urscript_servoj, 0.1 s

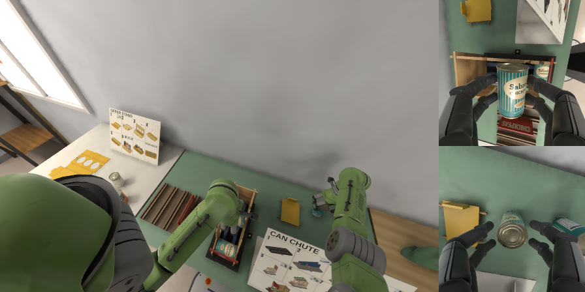R joints 14 27 28 34 34 -107 95, 600 -330 85, -1 0 -100, 26 -97 0, 60, tips 18 -38 147, 18 38 147, -18 38 147, -18 -38 147. L joints -28 -57 74 102 49 -131 77, 334 57 233, 21 -14 -97, -98 -3 -20, 47, tips 19 32 146, 18 -31 146, -18 -32 146, -18 31 146. Torso joints 820. Base. Camera 108 29 867, 64 26 -73, 37 -93 0
servoj([0.2496, 0.4635, 0.4812, 0.5848, 0.5886, -1.8592, 1.6524]) # right
rq_move(134) # right
set_thumb([0.018, -0.038, 0.147]) # right
set_index([0.018, 0.038, 0.147]) # right
set_middle([-0.018, 0.038, 0.147]) # right
set_ring([-0.018, -0.038, 0.147]) # right
servoj([-0.4860, -0.9989, 1.2840, 1.7813, 0.8566, -2.2879, 1.3457]) # left
rq_move(160) # left
set_thumb([0.019, 0.032, 0.146]) # left
set_index([0.018, -0.031, 0.146]) # left
set_middle([-0.018, -0.032, 0.146]) # left
set_ring([-0.018, 0.031, 0.146]) # left
set_torso([0.820])
set_base([0.000, 0.000, 0.0000])

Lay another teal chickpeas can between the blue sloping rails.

servoj([0.2495, 0.4629, 0.4638, 0.5852, 0.5731, -1.8268, 1.6374]) # right
rq_move(151) # right
set_thumb([0.018, -0.033, 0.147]) # right
set_index([0.018, 0.033, 0.147]) # right
set_middle([-0.018, 0.033, 0.147]) # right
set_ring([-0.018, -0.033, 0.147]) # right
servoj([-0.4699, -1.0051, 1.2675, 1.7970, 0.8523, -2.2758, 1.3232]) # left
rq_move(190) # left
set_thumb([0.019, 0.013, 0.141]) # left
set_index([0.018, -0.006, 0.138]) # left
set_middle([-0.018, -0.005, 0.138]) # left
set_ring([-0.018, 0.005, 0.138]) # left
set_base([0.000, 0.000, 0.0001])
